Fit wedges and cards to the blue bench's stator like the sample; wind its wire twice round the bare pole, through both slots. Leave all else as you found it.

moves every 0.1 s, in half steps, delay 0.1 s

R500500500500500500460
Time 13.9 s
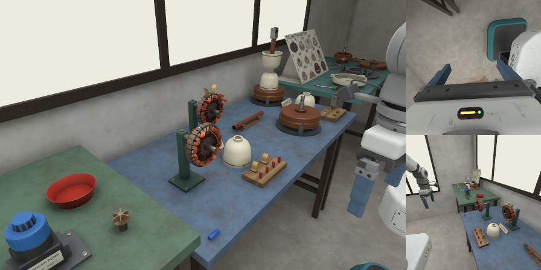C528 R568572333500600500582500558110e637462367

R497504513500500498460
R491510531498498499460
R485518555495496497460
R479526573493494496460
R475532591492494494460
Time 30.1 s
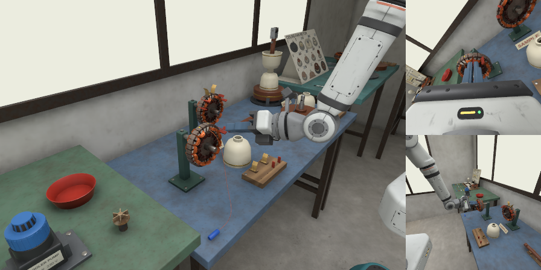C528 R513577408416526547552562558003e601477380

hold
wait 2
R494502501500502500500
R490502502
R490502502
hold
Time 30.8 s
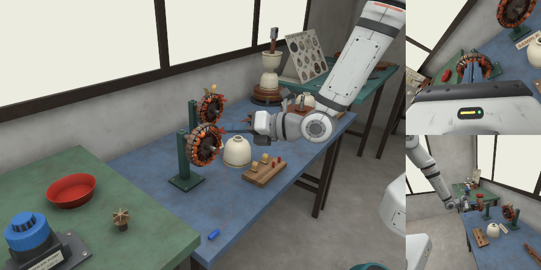C528 R512577408416526548553562558003e600478380

R497498503
R493500506
R490500509
R488500511
R487500513
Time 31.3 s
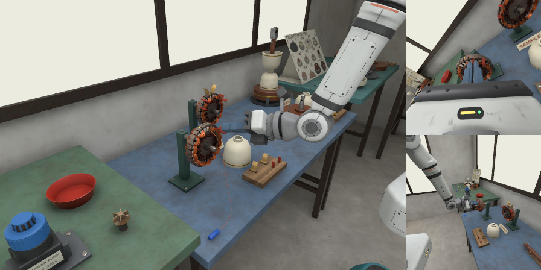C528 R510577410416526548553562558003e600478381

R485500516
R487500513
R488500511
R488500511
R485500514
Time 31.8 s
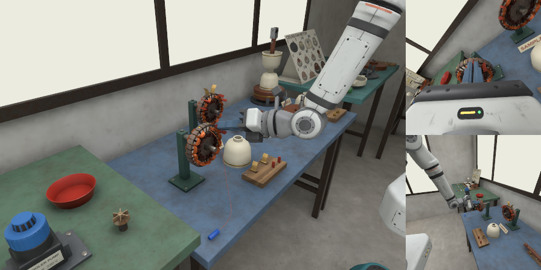C528 R508577412416527548553562558003e599479382

R485500514500502500500
hold
hold
R493500506
R502500500
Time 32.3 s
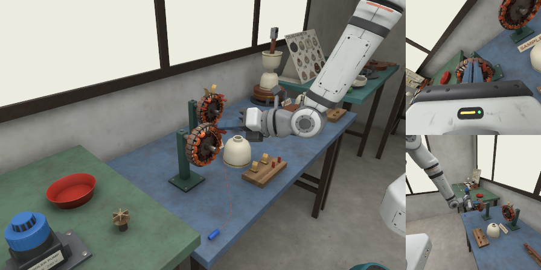C528 R508577412416527548553562558003e599478382

R503500497
hold
hold
R503500497500500500516
hold
hold
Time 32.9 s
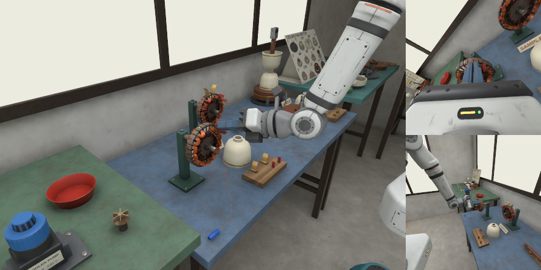C528 R508577412417526548553562558005e599479382

hold
R500500500
hold
R507500494
R519500483498498499500
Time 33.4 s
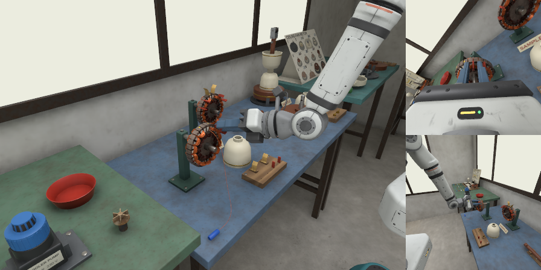C528 R509577412417526548553562558019e599478381

R537500466491490490500
R555500454482476476500
R575510461474470459500
R592522482471470447500
R595538510475476438500
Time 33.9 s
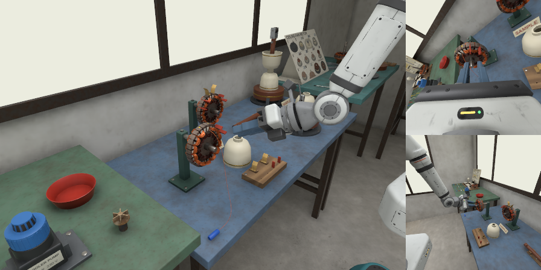C528 R523579403419552527557558558019e617468383

R589552538483482432500
R578560557491486428500
R566562566495488427500
R560562570493488428500
R557562573487488429500
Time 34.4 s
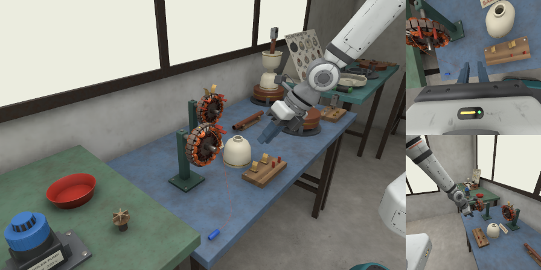C528 R542593416461591513574523563019e620467391

R554562569477486431500
R551560568470486435500
R545560559467484440500
R536562545463484447500
R523560527468486460500
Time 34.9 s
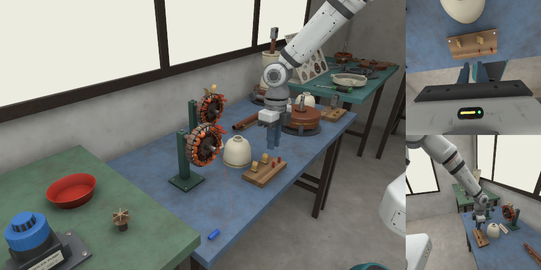C528 R554608431513598487571500570019e602482409

R511550512477490475500
R505532503488494486500
R501516498
hold
hold
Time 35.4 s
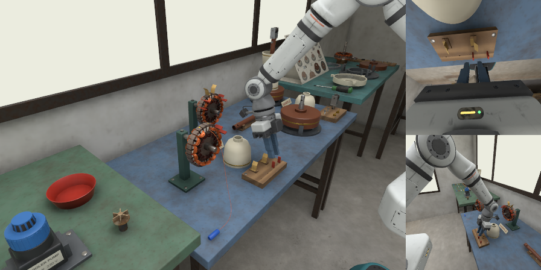C528 R555616433526594477568500574019e594492416

hold
hold
R499518502
R499536502500498502500
R499544502
R499534502
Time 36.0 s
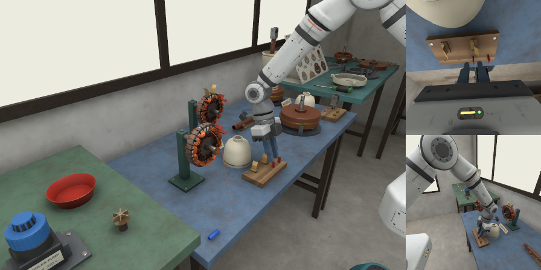C528 R555621433525594477567500574019e592495417

R500520500
hold
R500502500
R500500500
R500500500500500500482
hold
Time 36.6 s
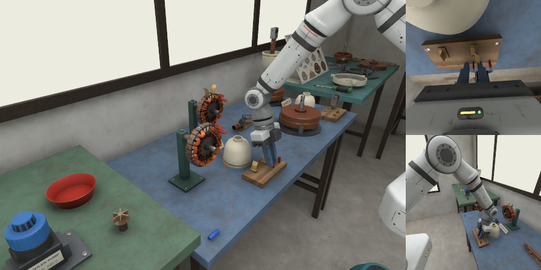C528 R555624434525594477567500574019e591497418

hold
hold
hold
hold
hold
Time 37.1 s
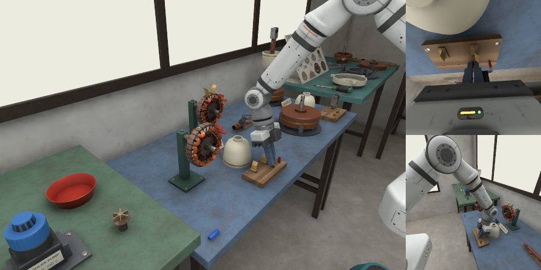C528 R555624433525594477567500574003e591497418

hold
R500482500
R500462500
R497438497510492498500
R493424489523484492500
R478416470536470489500
R466418453546462487500
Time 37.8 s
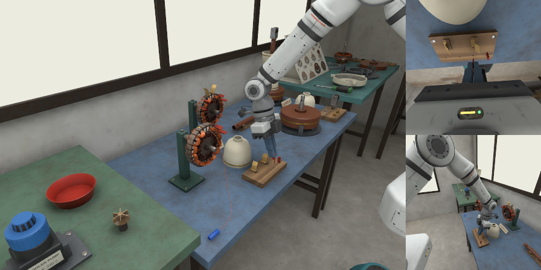C528 R554612432529595489562491578003e595488408

R452426440553456489500
R447432433556456493500
R446436429557456496500
R443436427556456503500
R441440426556456509500
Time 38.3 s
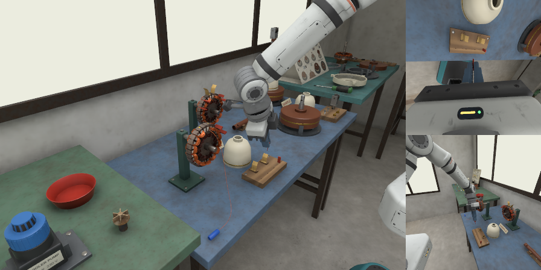C528 R542594417529585543529449581003e595482382

R437444427555458513500
R433454426556458519500
R426462423555458524500
R420476423552456527500
R411488423548456529500
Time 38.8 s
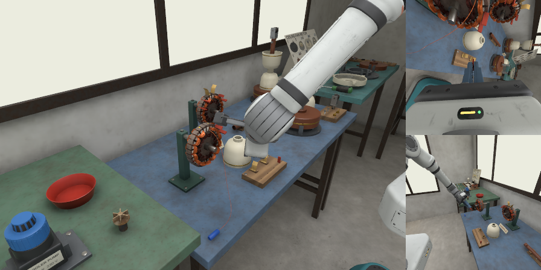C528 R525581397494556583514419556003e593485362

R406502428543456535500
R407506438536460537500
R415506471527468535500
R425504504520478530500
R445502526513488519500
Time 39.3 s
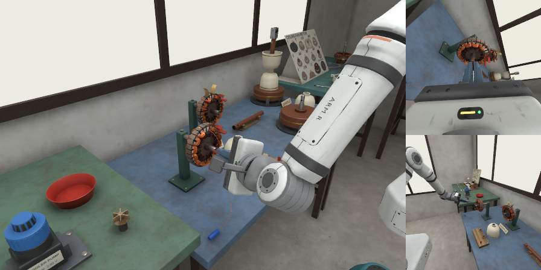C528 R503581383455521587525410535003e583498352

R461500528
R482498519
hold
hold
hold
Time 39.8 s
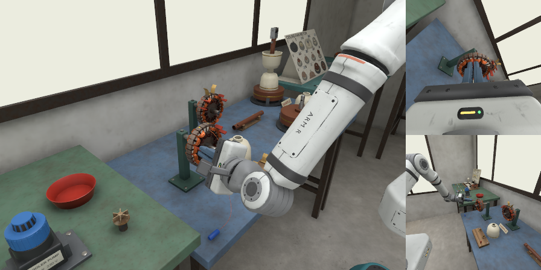C528 R496582388451515586530410532003e581501355

hold
R498502507
R497504513
R496506515
R497504511
R498500507
